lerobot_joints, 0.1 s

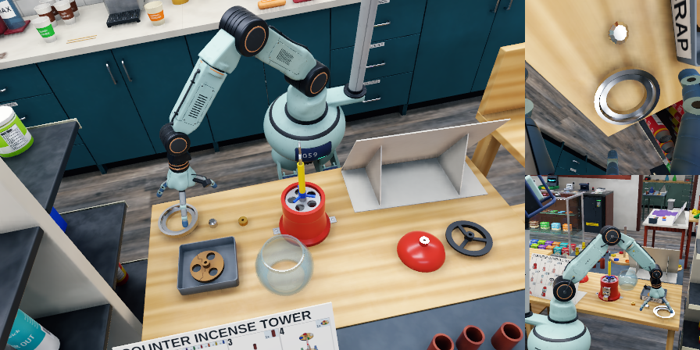R joints 60 33 99 17 35 -12, 256 -485 63, 8 -14 -99, 49 -85 16, 142, tips 0 -112 126, 86 50 137, -85 50 138. Torso joints 143. Base. Camera 1082 -255 939, -71 3 -70, 16 98 -12
{"j1.pos": 60.1, "j2.pos": 32.6, "j3.pos": 98.6, "j4.pos": 17.4, "j5.pos": 34.7, "j6.pos": -12.3, "grip.pos": 100, "thumb_x.pos": 0.0, "thumb_y.pos": -111.5, "thumb_z.pos": 126.5, "index_x.pos": 86.0, "index_y.pos": 49.8, "index_z.pos": 137.2, "middle_x.pos": -85.4, "middle_y.pos": 49.6, "middle_z.pos": 137.7, "t1.pos": 142.7, "forward.pos": 0.0, "left.pos": 0.0, "turn_left.pos": 0.0}

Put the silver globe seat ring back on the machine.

{"j1.pos": 59.9, "j2.pos": 33.7, "j3.pos": 98.4, "j4.pos": 17.7, "j5.pos": 33.8, "j6.pos": -12.5, "grip.pos": 100, "thumb_x.pos": 0.0, "thumb_y.pos": -111.7, "thumb_z.pos": 126.3, "index_x.pos": 85.9, "index_y.pos": 49.8, "index_z.pos": 137.3, "middle_x.pos": -85.7, "middle_y.pos": 49.9, "middle_z.pos": 137.4, "t1.pos": 142.7, "forward.pos": 0.0, "left.pos": -0.2, "turn_left.pos": 0.0}
